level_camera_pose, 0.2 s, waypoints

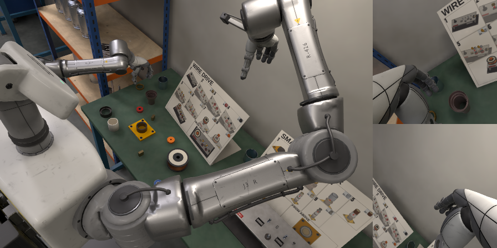R 246 482 670, 0 100 0, 63 0 77, 104, tips 9 -10 133, 25 112 135, 7 113 135, -11 113 131. L -140 886 1044, 0 100 -1, -68 -1 -73, 64, tips 12 -10 134, 26 -91 135, 6 -91 135, -11 -44 71. Base. Camera 1048, 7 75 65, 100 -9 0
R561621417500600500563500577104t500500500i500500500m500500500r500500500 L465722511500600499432499427064t500500500i500500500m500500500r500500500 B500500500

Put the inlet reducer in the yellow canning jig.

R562621417 L473731511500600500432500427064t500499500r499500500
